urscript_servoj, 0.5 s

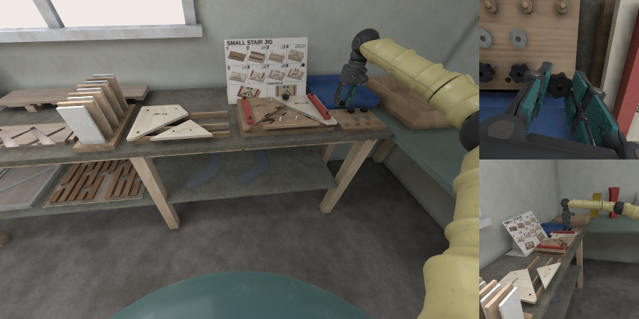R joints 98 48 89 62 92 98 -153, 912 -501 73, -1 -1 -100, 21 98 -1, 30. Torso joints 405. Base. Head -2 45. Camera 132 -5 494, 71 -3 -71, -4 -100 0
servoj([1.7133, 0.8327, 1.5555, 1.0831, 1.6062, 1.7043, -2.6743])
rq_move(188)
set_torso([0.405])
set_base([0.000, 0.000, 0.0000])
set_head([-0.0406, 0.7839])

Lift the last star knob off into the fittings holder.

servoj([1.6760, 0.8486, 1.5400, 1.1049, 1.6024, 1.6485, -2.5740])
rq_move(210)
set_base([0.000, 0.000, -0.0004])
